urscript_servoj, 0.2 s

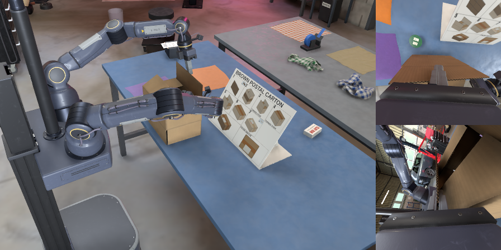R joints 30 60 31 73 20 88 -55, 482 -112 220, -41 88 -23, 47 -2 -88, 3. L joints -1 69 61 45 116 -88 -143, 636 -4 270, 8 -22 -97, -5 -98 21, 0. Torso joints 569. Base. Camera -128 -1262 1083, 41 68 -61, 86 -51 1
servoj([0.5209, 1.0446, 0.5356, 1.2770, 0.3496, 1.5366, -0.9652]) # right
rq_move(249) # right
servoj([-0.0195, 1.1993, 1.0723, 0.7862, 2.0275, -1.5316, -2.4940]) # left
rq_move(255) # left
set_torso([0.569])
set_base([0.000, 0.000, 0.0000])

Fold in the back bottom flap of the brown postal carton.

servoj([0.5213, 1.0488, 0.5359, 1.2742, 0.3515, 1.5408, -0.9636]) # right
rq_move(255) # right
servoj([0.0078, 1.1771, 1.0798, 0.8601, 2.0345, -1.5171, -2.4560]) # left
rq_move(245) # left
